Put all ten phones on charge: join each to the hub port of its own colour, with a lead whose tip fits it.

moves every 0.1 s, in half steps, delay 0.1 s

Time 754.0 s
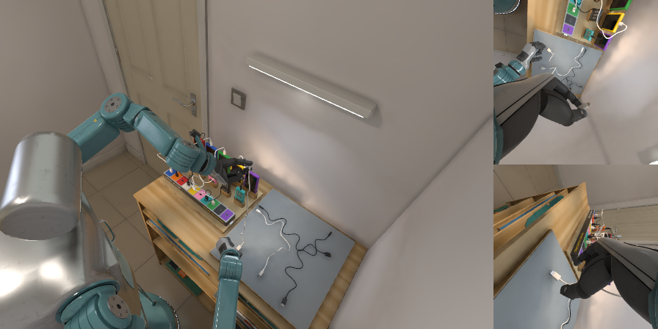C545 R512735371547578542434500575033t515514625i515579626m507543575e498700264 L517641391593500536497400507000t518464624i518443625m506455563e419618417

hold
hold
hold
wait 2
L496500498
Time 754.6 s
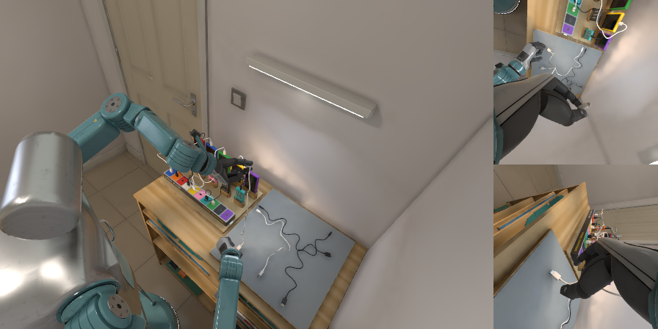C545 R512735371547578542434500575033t515514625i515579626m507543575e498700264 L517641391593500536497400507000t518464624i518443625m506455563e419618417

L491502496
L483502493
L476504490
L468504489
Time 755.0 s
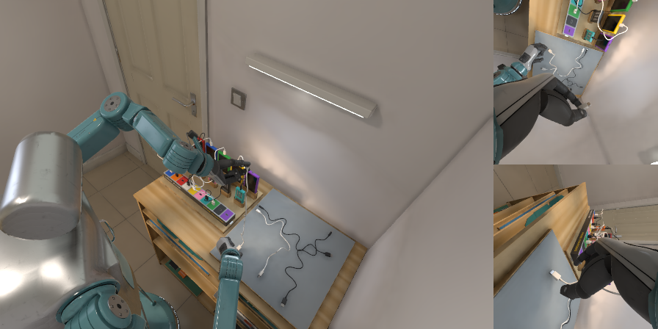C545 R512735371547578542434500575033t515514625i515579626m507543575e498700264 L515641390593500536497400507000t518464624i518443625m506455563e419618418

L462506486t501476490
L459506485
L459506483
L459506483
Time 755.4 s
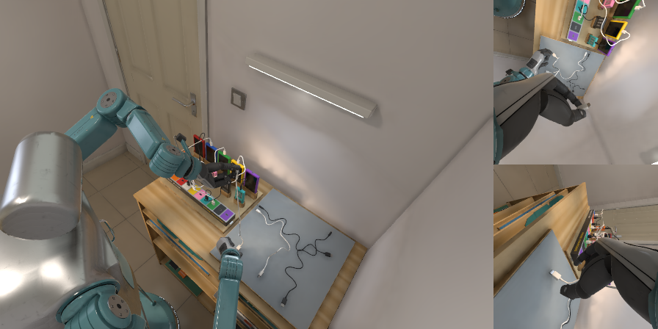C545 R512735371547578542434500575033t515514625i515579626m507543575e498700264 L507643387593500536497400506000t516464624i518443625m506455563e416616420

L458506482
L459506485
L460506486
L466506488
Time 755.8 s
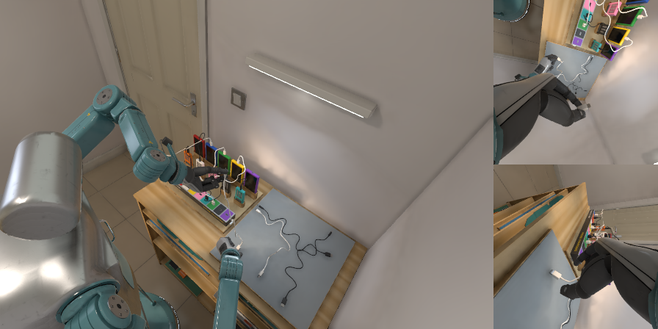C545 R512735371547578542434500575033t515514625i515579626m507543575e498700264 L498644384593500536497400507000t515464624i518443625m506455563e413614421

L474506489
L482504492
L489502495
L494500498t505476490i503522490
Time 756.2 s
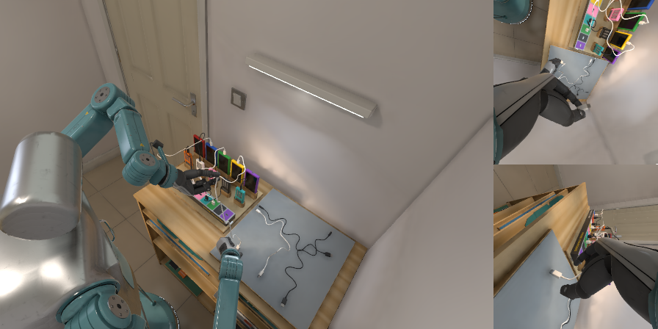C545 R512735371547578542434500575033t515514625i515579626m507543575e498700264 L492645382593500536497400507000t515463624i518443625m506455563e412613422

hold
hold
hold
hold
